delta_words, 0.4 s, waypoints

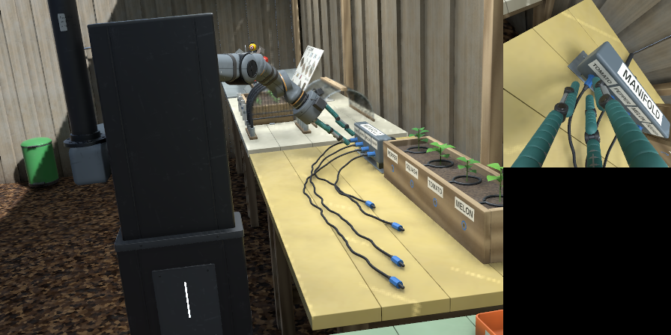R 281 463 1871, 72 69 8, 69 -72 6, 30. Base. Camera 526, -2 28 96, 100 9 0

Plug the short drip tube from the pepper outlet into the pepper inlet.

R left 9 up 25 near 16 cw 6 tipleft 1 B500500500
